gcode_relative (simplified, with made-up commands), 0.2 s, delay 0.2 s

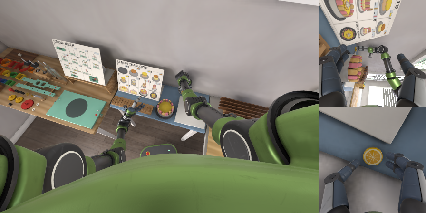R 637 -320 34, 0 0 -100, -11 99 0, 59, tips 0 -39 146, 12 37 146, -12 37 146. L 511 82 152, 66 -75 1, 0 1 100, 116, tips 0 67 146, 12 -66 147, -12 -65 147. Base. Camera 94 -8 933, 41 -6 -91, -14 -99 0

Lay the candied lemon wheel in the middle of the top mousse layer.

T1 G91 G1 X-0.6 Y0.1 Z-3.3 A0.0 B0.0 C0.0 S59.4
T2 G91 G1 X0.0 Y0.0 Z0.0 A0.0 B0.0 C0.0 S116.2
